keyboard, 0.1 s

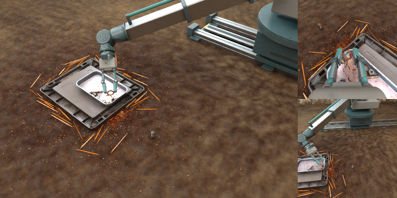R -196 799 907, 8 59 -81, -100 0 -10, 30. Camera 898, -3 69 72, 100 4 0

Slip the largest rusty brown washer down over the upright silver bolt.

> d15 s16 e3 x6
